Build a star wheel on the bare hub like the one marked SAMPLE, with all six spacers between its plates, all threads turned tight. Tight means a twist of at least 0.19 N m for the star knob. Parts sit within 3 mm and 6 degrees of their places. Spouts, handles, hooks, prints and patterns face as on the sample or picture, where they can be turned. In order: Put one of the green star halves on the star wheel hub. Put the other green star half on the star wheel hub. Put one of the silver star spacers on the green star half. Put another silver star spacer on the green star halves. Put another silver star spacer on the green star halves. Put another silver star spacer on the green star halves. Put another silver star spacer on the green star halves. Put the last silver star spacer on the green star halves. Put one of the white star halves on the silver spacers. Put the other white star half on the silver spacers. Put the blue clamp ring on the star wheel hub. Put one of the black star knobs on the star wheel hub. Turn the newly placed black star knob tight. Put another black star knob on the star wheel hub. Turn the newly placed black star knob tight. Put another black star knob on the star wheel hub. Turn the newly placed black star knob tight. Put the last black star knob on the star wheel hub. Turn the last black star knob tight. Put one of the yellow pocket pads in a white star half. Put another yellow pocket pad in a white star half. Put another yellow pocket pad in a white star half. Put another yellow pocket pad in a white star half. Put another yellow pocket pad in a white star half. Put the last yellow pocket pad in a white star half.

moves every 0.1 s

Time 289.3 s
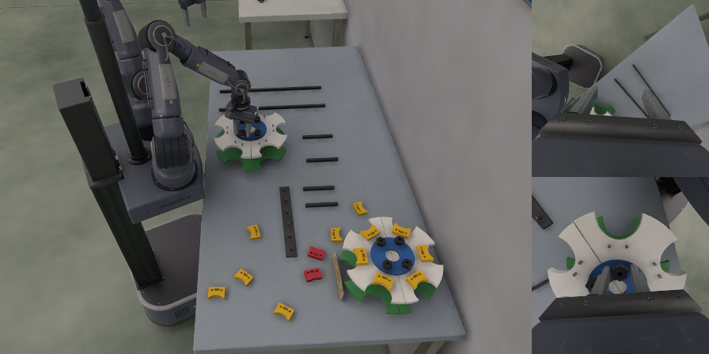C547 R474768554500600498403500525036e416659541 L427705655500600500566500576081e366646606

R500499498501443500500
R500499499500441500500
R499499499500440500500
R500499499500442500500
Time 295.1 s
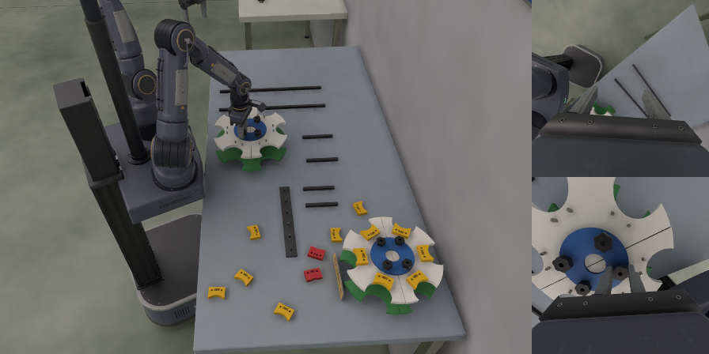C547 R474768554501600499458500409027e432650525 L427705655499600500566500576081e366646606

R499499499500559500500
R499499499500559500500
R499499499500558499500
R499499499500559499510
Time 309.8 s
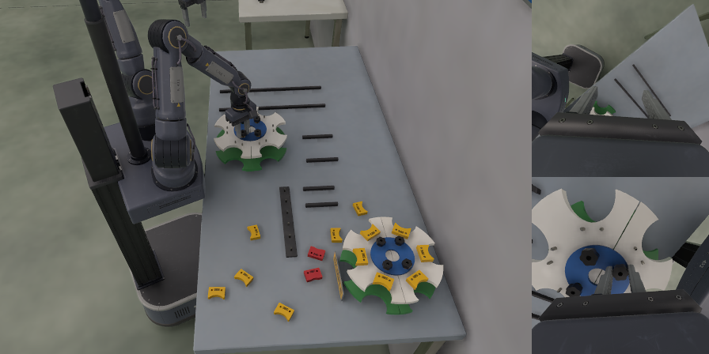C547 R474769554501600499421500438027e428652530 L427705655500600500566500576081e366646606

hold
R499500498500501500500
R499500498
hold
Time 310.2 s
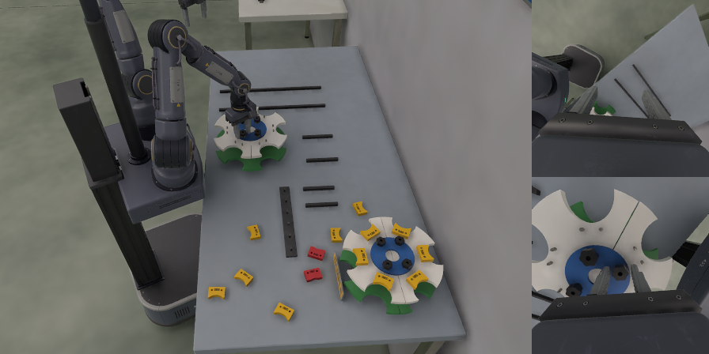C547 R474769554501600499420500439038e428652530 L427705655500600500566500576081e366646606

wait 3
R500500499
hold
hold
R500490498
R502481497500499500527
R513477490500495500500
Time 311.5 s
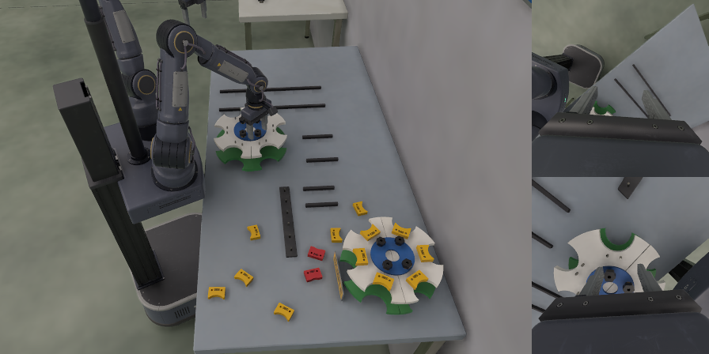C547 R492759543501600499434500425065e438648520 L427705655500600500566500576081e366646606

R551507467500484500500
R552510467500484500500e542512494
R553512466500483500500e544515493
R552513466500483500500e544517490
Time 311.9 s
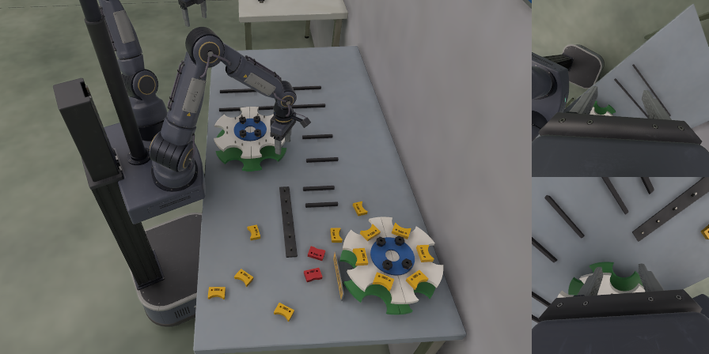C547 R515764529500600499455499411065e458653516 L427705655500600500566500576081e366646606

R551514467501483499500e542519489
R551515467501483499500e542523488
R550516468500484500500e541527486
R550518467500484500500e541531485
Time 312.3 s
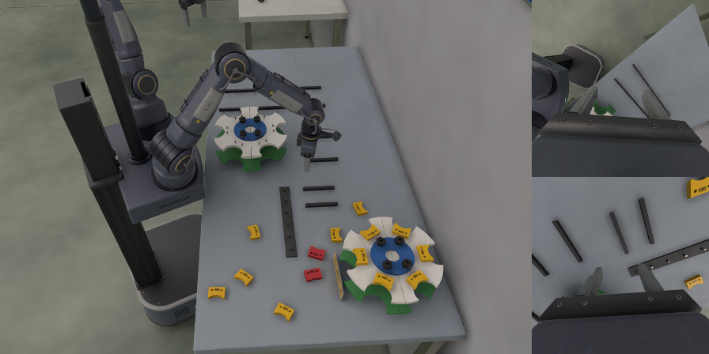C547 R537770515500600500478500402065e476663510 L427705655500600500566500576081e366646606

R551519467500483499500
R549519469500484499500
R549521468500484500500
R548523469500484500500
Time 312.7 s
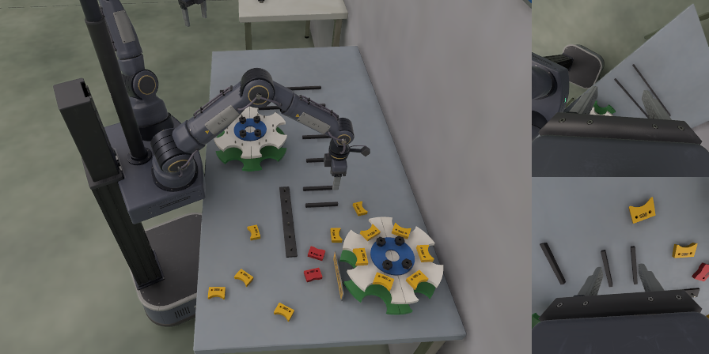C547 R560779501499600500504500400065e493680502 L427705655500600500566500576081e366646605

R547525470500485499500
R542524473500487499500
R534521479500489499500
R520518488500493499500
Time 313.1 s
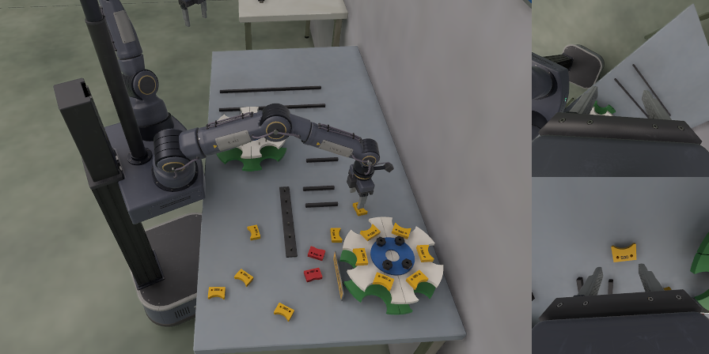C547 R578790489499600500524500403065e505705493 L427705655500600500566500576081e366646605

R508515495500497499500
R503507500
R500501500
R499499501
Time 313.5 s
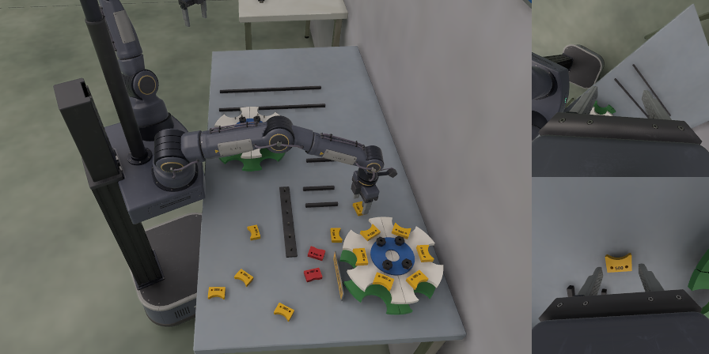C547 R581794487499600500527500404065e506712491 L427705655500600500566500576081e366646605

hold
hold
R499503501500501500500
R499507502
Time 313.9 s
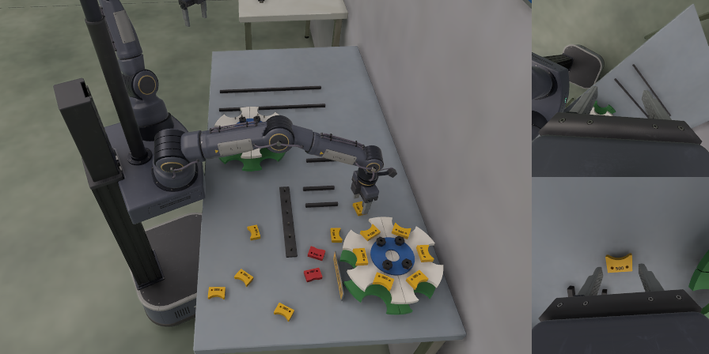C547 R581795488500600500526500404065e506712492 L427705655500600500566500576081e366646605

R499511501500501499500
R499512500500501499500
R499511500
R499508500
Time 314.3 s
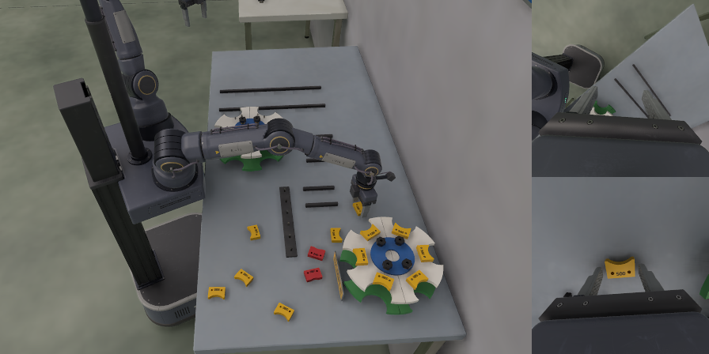C547 R581800488500600500525500403065e507716492 L427705655500600500566500576081e366646605

hold
R499500500
hold
R499499499500500500473
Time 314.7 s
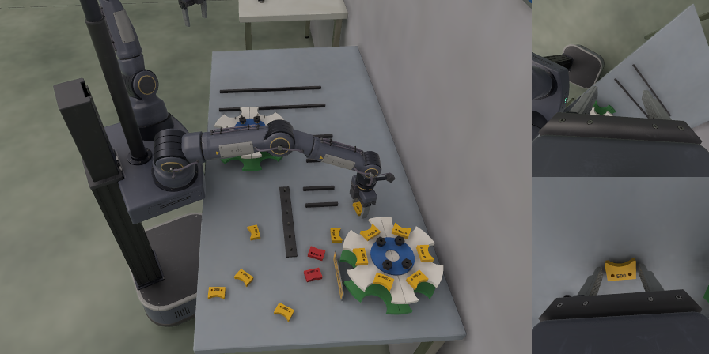C547 R581801488500600500525500403065e507716492 L427705655500600500566500576081e366646605

hold
hold
hold
hold
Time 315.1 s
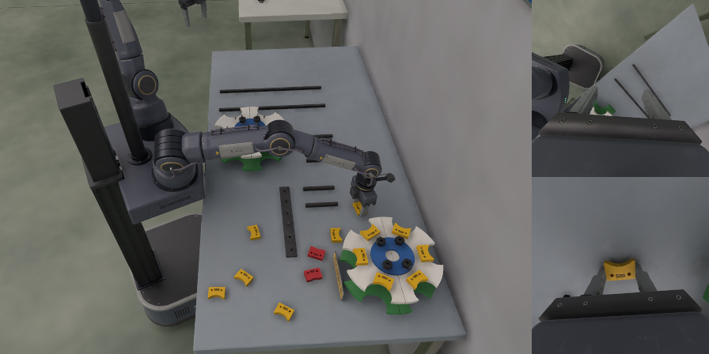C547 R581801488500600500525500403050e507716492 L427705655500600500566500576081e366646605

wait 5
R498499501
hold
hold
hold
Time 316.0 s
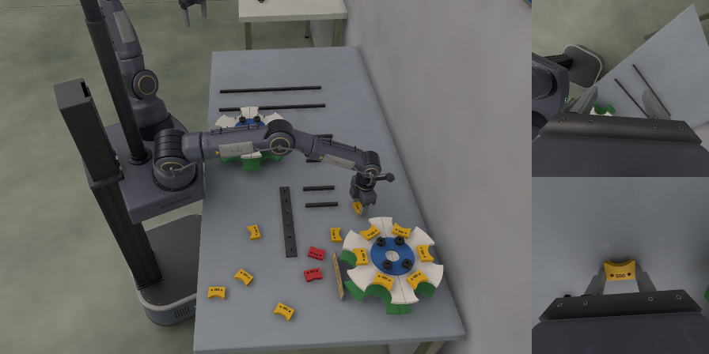C547 R581801488500600500525500403050e507716492 L427705655500600500566500576081e366646605

R499490500
R498479501
R492466507
R483459515500501500500
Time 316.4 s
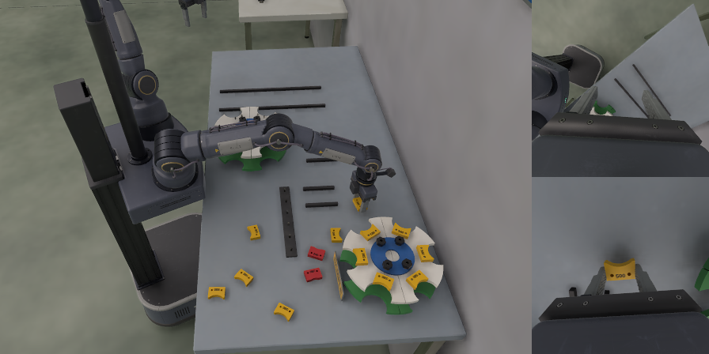C547 R580793490500600500525500403050e506708493 L427705654499600500566500576081e366646605

R472461526500502500500
R464467536500503500500
R460473540500503501500e474454527
R458477540500503501500
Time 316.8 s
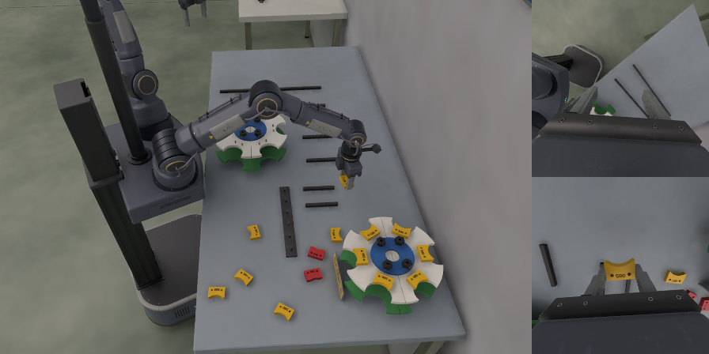C547 R566778504501600500521500402050e495684503 L427705655499600500566500576081e366646606

R457479541500504501500
R457481541500504501500
R458483541500503501500
R457484543500503501500
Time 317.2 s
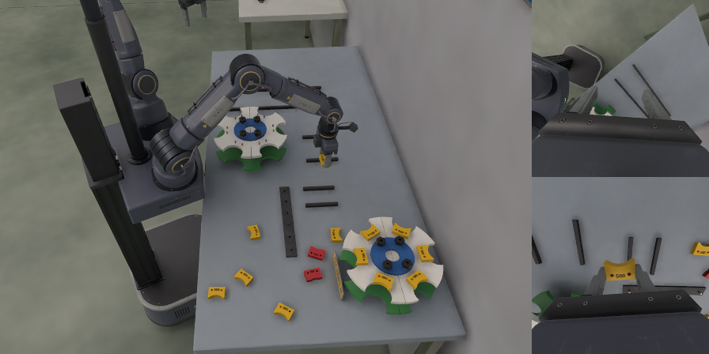C547 R547770523500600500516500401050e482669511 L427705655499600500566500576081e366646606

R456484543500503500500
R457486542500503500500
R456488543500503501500
R456490543500503501500
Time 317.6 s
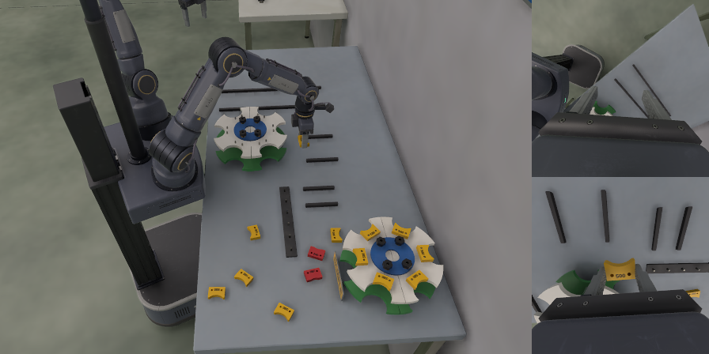C547 R529764542500600500511500401050e469661519 L427705655499600500566500576081e366646606

R456493544500504500500e470492521
R456496543500504500500e471495522
R460500538500503501500e476498519
R467502531501502501500
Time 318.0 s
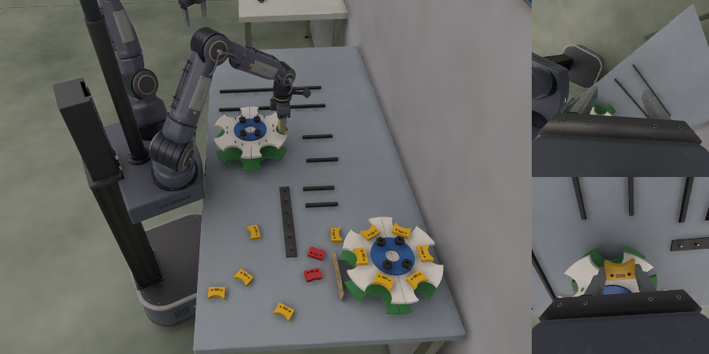C547 R510763561500600499506499400050e456658527 L427705655500600500566500576081e366646606

R480508519
R492511507
R497507501
R499502499
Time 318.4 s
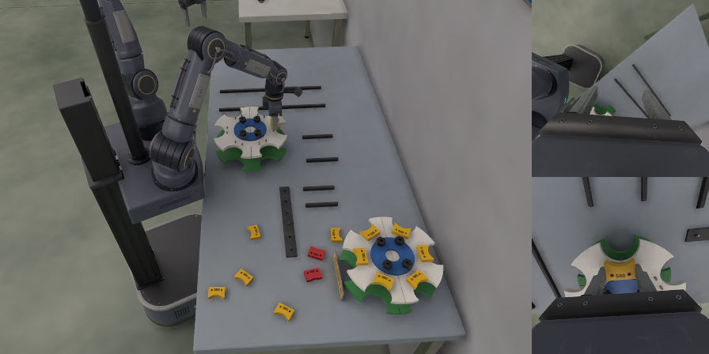C547 R505766567499600500505500400050e454659531 L427705655500600500566500576081e366646606

hold
hold
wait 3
R501499498
hold
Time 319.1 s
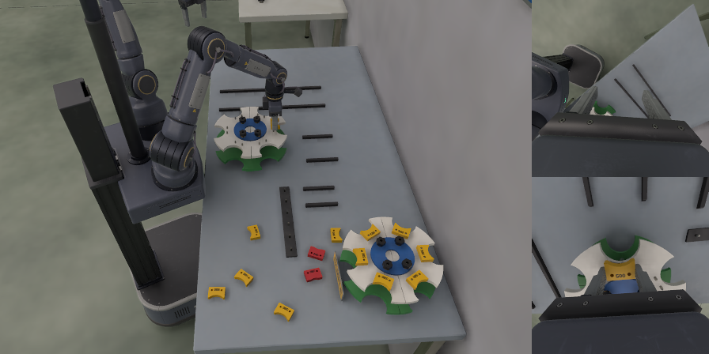C547 R505766566499600500505500400050e455659531 L427705655500600500566500576081e366646606

hold
hold
R499501499
R499503498
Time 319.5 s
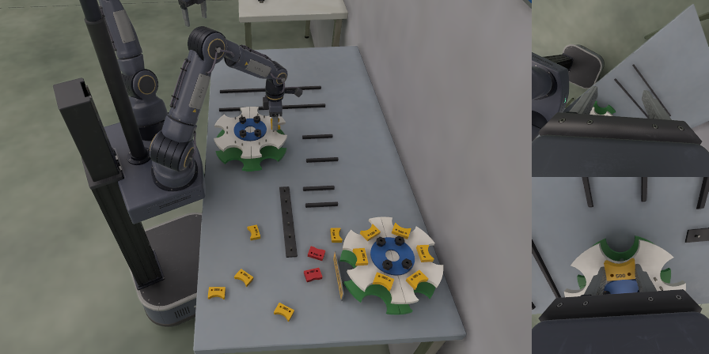C547 R505767566499600500505500400050e455659531 L427705655500600500566500576081e366646606

R499504498500501500500
R499504498
R499505498
R499505499
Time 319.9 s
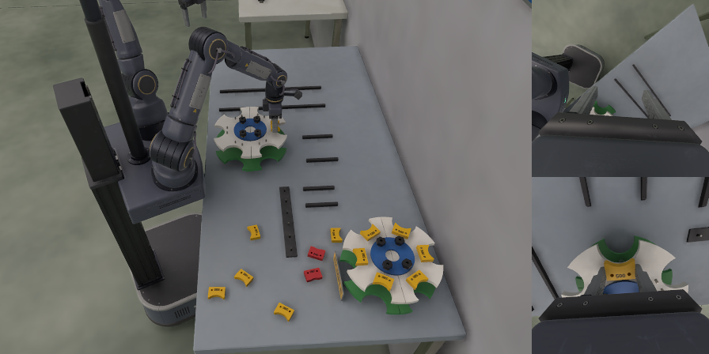C547 R505769566499600500504500400050e455660532 L427705655500600500566500576081e366646606

R500505499
R500506499
R500506499
R500506499
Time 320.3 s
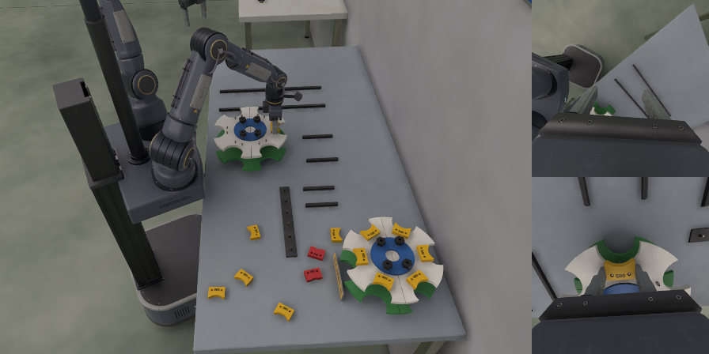C547 R505771566499600500504500400050e456661532 L427705655500600500566500576081e366646606

R500506499
R500509499
R500511499500500500500
R500500499
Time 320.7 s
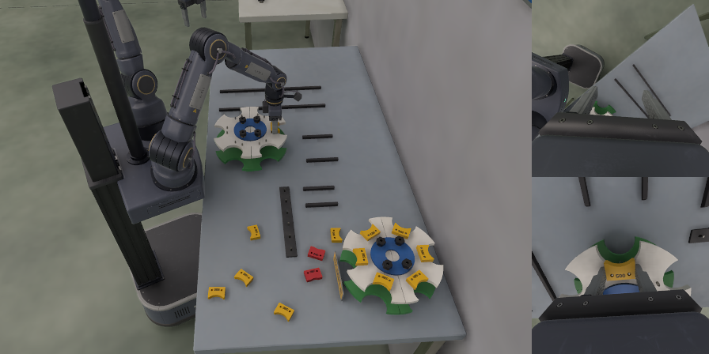C547 R505771566500600500504500400050e456661533 L427705655500600500566500576081e366646606

hold
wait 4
R500499500
hold
R500498500
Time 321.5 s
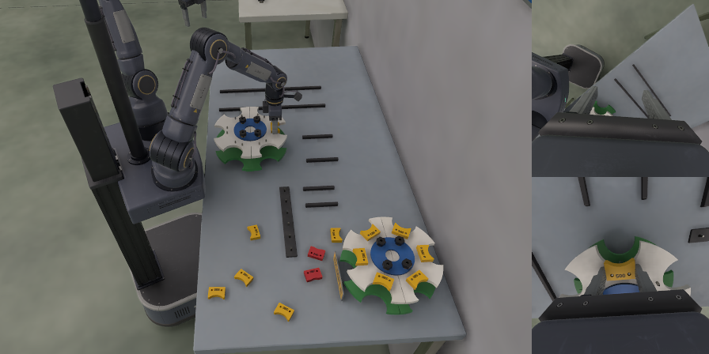C547 R505771566500600499504499400050e456661532 L427705655500600500566500576081e366646606

hold
hold
R500499500
R500500500501500500511
R500501500
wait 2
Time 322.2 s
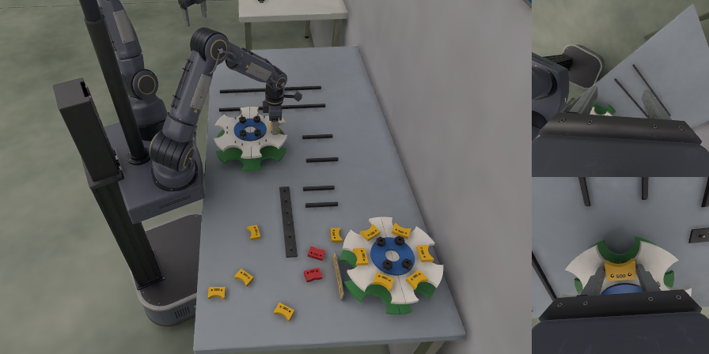C547 R505771566499600500504500400061e456661533 L427705655500600500566500576081e366646606

hold
R499499498
hold
hold
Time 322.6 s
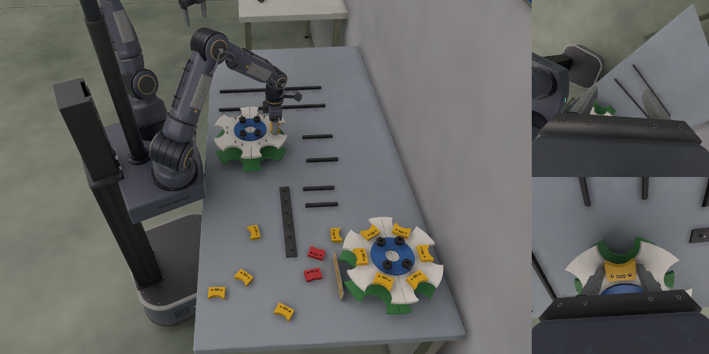C547 R505771566500600500504500400061e456661532 L427705655500600500566500576081e366646606

hold
R499489499
R499480496500499500504
R500477480500497500500
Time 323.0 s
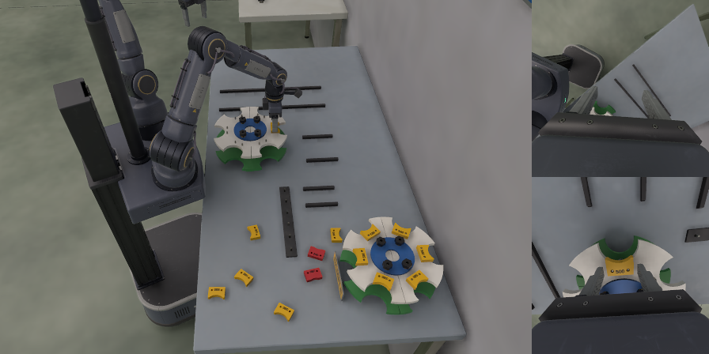C547 R505766565500600500506500400061e455659530 L427705655500600500566500576081e366646606

R501479461500494500500
R502487445500491500500
R502496438500490500500
R502501435500490500500
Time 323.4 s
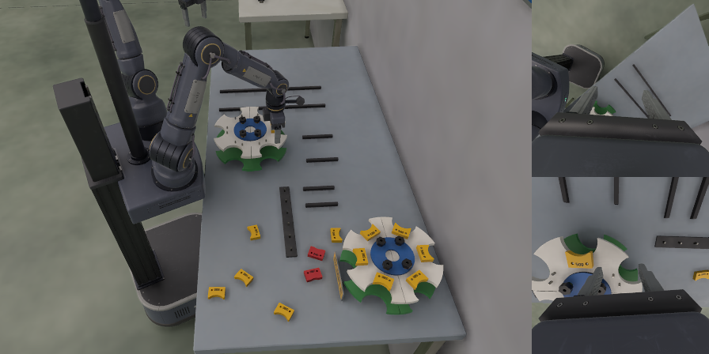C547 R506761541500600500519500402065e454651514 L427705655500600500566500576081e366646606

R502503435499489500500
R502505434499489500500
R502505435500489500500
R502506434500489500500
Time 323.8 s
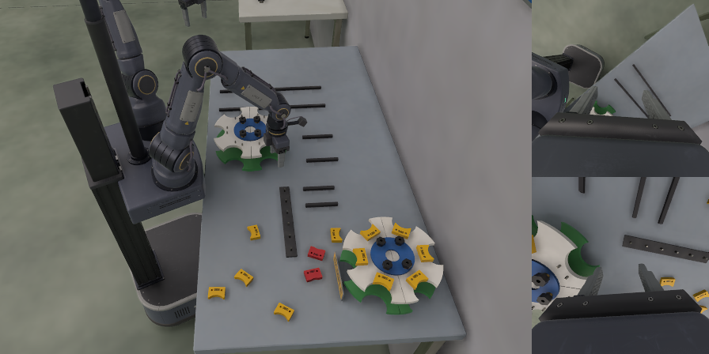C547 R506764512500600501535501406065e456648496 L427705655500600500566500576081e366646606

R502507436499490499500e502499472
R502508435499490499500e503501475
R502509437500490500500
R502510436500489500500
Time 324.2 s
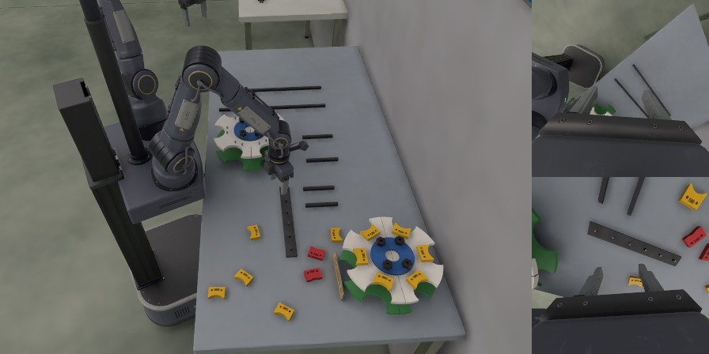C547 R507768484500600501549501413065e457648483 L427705655500600500566500576081e366646606

R502510436499489500500
R502510435499489500500
R502511438499490500500
R501512437499490500500
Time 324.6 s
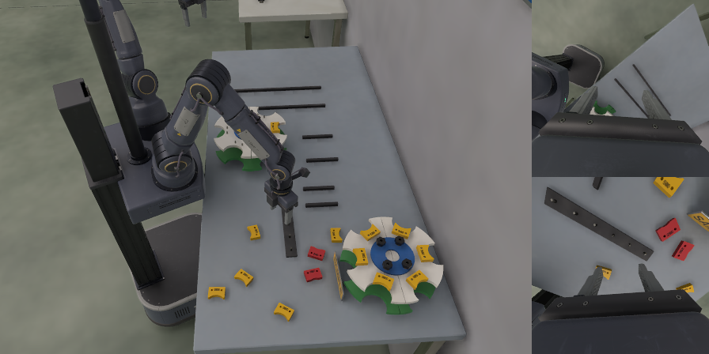C547 R508773456500600500562500422065e461652473 L427705655500600500566500576081e366646606

R501513435500489499500
R501514437500489499500
R501515438499490500500
R501515437499490500500
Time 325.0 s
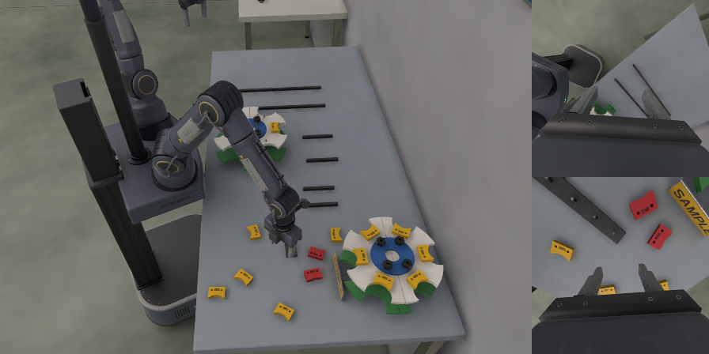C547 R509779429500600500574500433065e469660463 L427705655500600500566500576081e366646606

R501516437500489500500
R501517436500489500500
R501518439499490499500e513532470
R500518445499491499500
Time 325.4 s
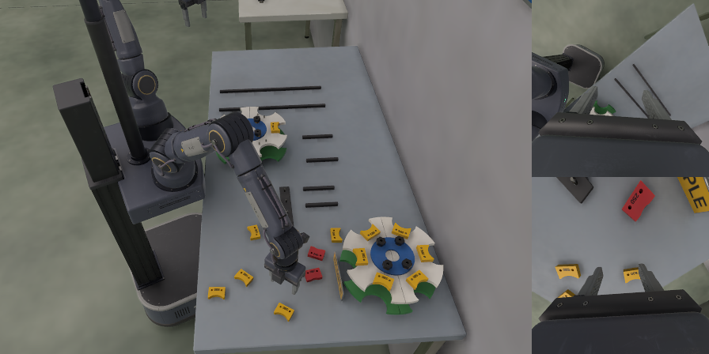C547 R510787401500600500584500445065e475673449 L427705654500600500566500576081e366646606

R500517455500492500500
R500516473
R500514487499498499500
R499507497
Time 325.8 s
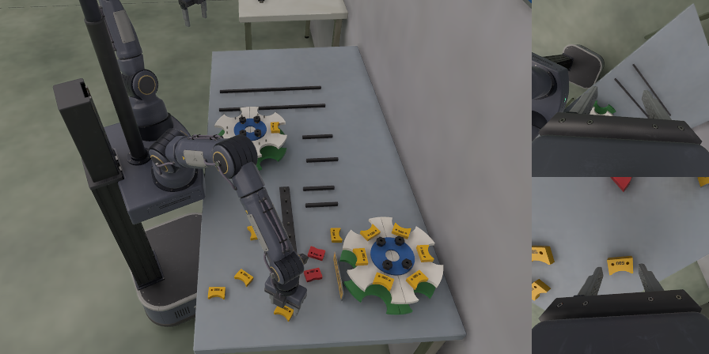C547 R510794391500600500587500451065e477684440 L427705654499600500566500576081e366646606

hold
R499499501
hold
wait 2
R499499501
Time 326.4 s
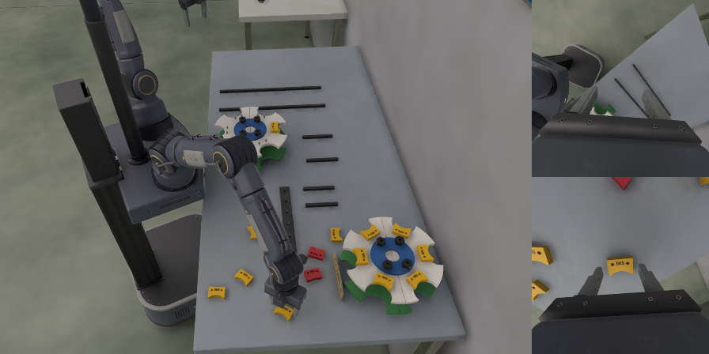C547 R510794391500600500587500451065e477684440 L427705654499600500566500576081e366646606

R498499502
hold
hold
hold
R500502500
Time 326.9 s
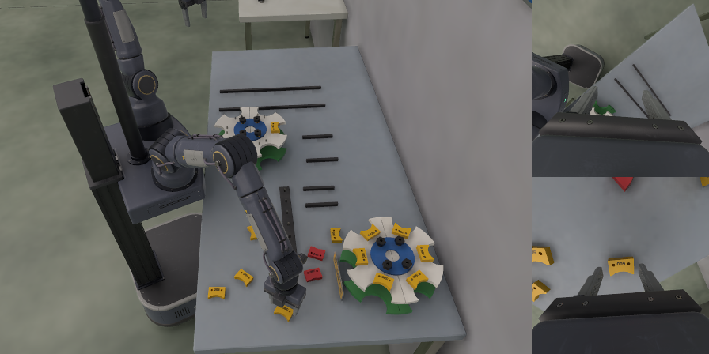C547 R510794391500600500587500451065e477683440 L427705654499600500566500576081e366646606

R500507499
R499512499
R499513500
R499511500
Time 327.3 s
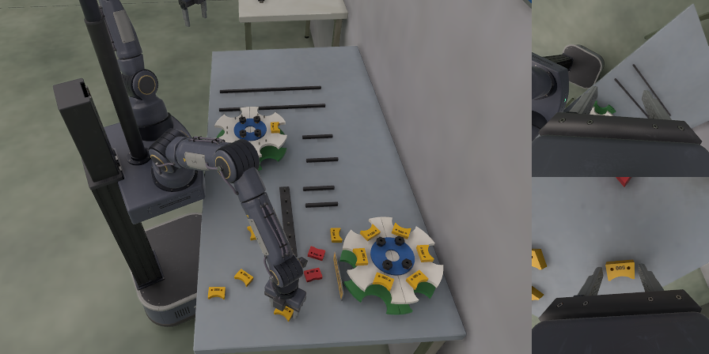C547 R510800391500600500587500451065e479687439 L427705654499600500566500576081e366646606

R499508500
hold
hold
R499499500500500500473
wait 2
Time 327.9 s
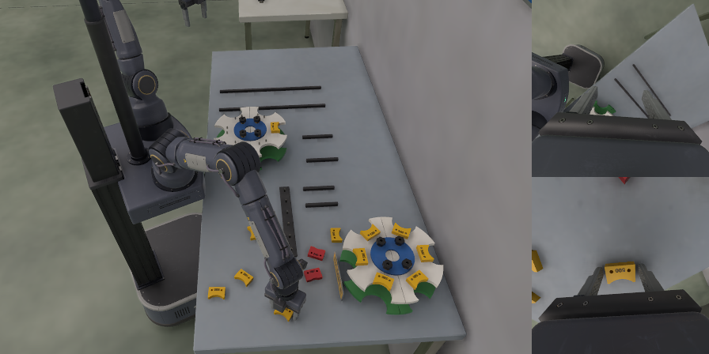C547 R510801391500600500587500451065e479688438 L427705654499600500566500576081e366646606

hold
hold
hold
hold
hold
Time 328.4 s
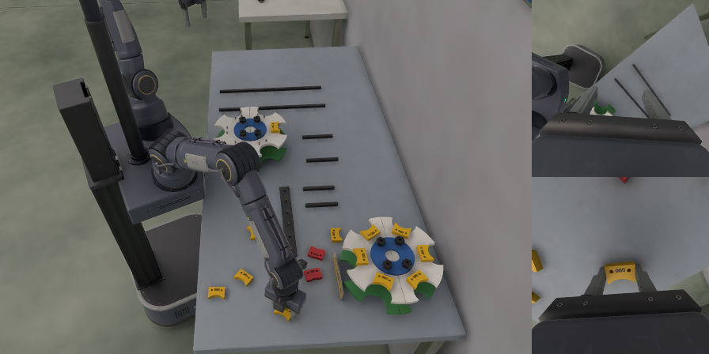C547 R510801391500600500587500451050e479688438 L427705654499600500566500576081e366646606

R499489500
R499478502
R498467512500498500500
R496462525500495500500
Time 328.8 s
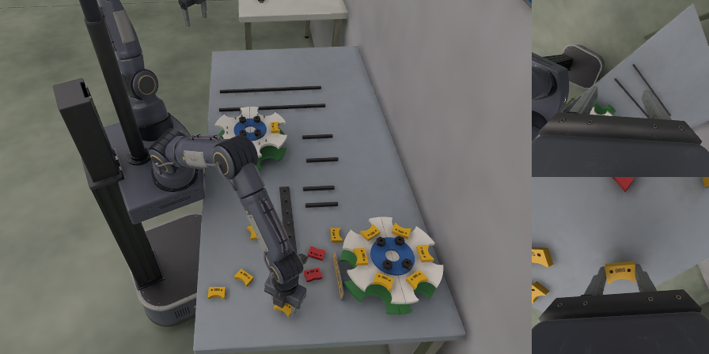C547 R510793393500600500587500452050e477682441 L427705654499600500566500576081e366646606

R494465541500492500500
R493472554500489500500
R492478560501487501500
R492481560501488501500
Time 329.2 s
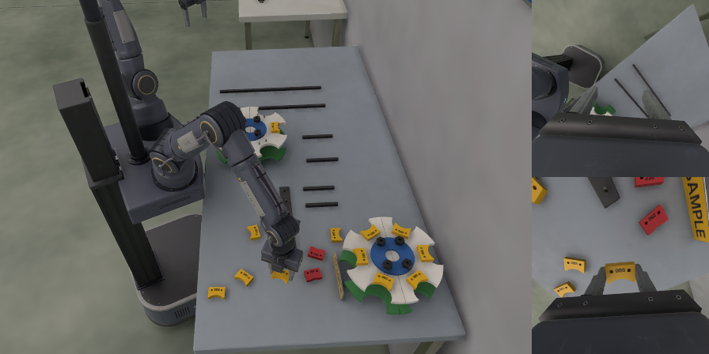C547 R508781414500600500594500465050e469665452 L427705655499600500566500576081e366646606

R492482562501488500500e480472527
R492484561500488500500
R492485561500487501500
R492486562501487501500
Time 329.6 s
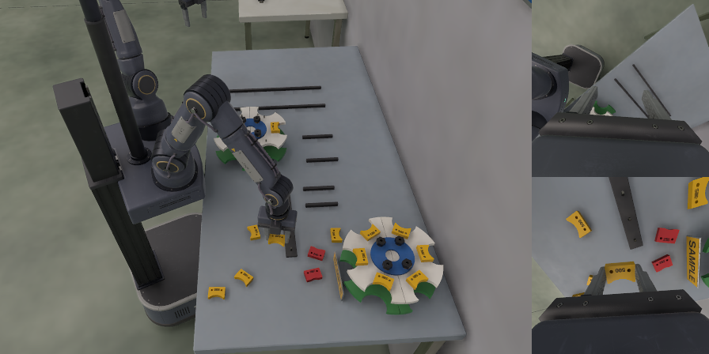C547 R505774441500600499599500484050e460654463 L427705655499600500566500576081e366646606

R492487562501488500500
R492487561500488500500
R492488562500487500500
R492489563501487500500
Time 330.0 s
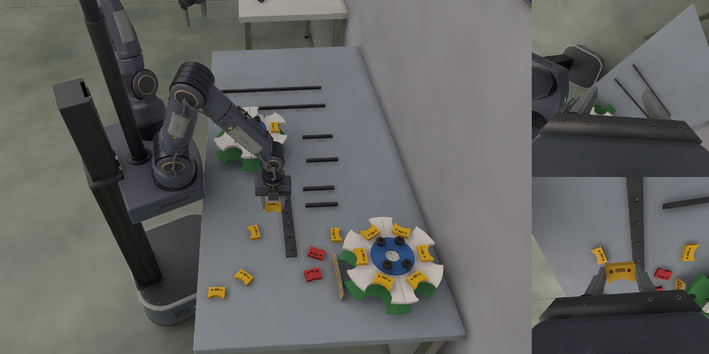C547 R502768469500600499600500503050e452649468 L427705655499600500566500576081e366646606

R492490562501488500500
R493491563501488500500
R493493562501487501500
R492493562501487501500
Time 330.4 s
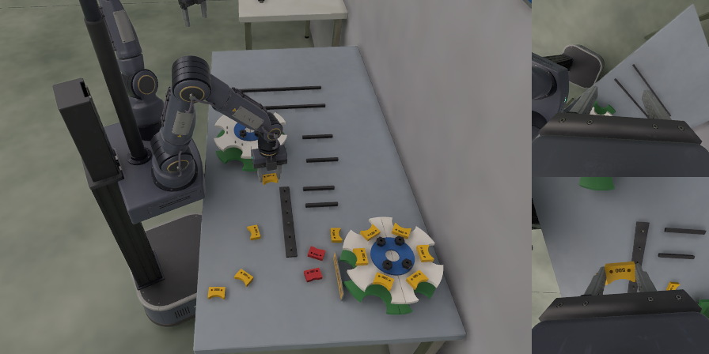C547 R499764497499600500597501523050e452648472 L427705655500600500566500576081e366646606

R492494562501488500500
R492495563500487500500
R492497562500487500500
R492498562501487500500
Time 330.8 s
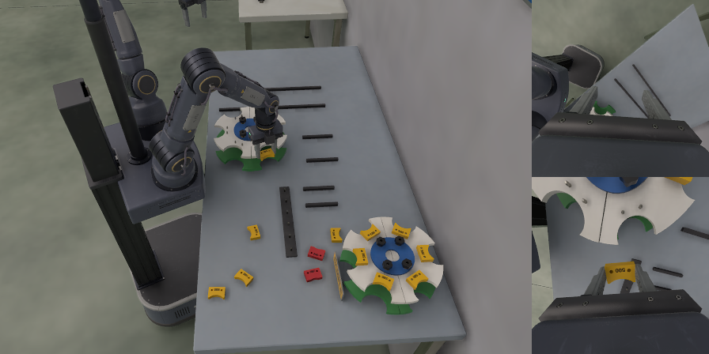C547 R496763524499600499591501541050e459649483 L427705655500600500566500576081e366646606

R493500556501489500500
R494503545501491500500
R496508529501494500500
R498510511
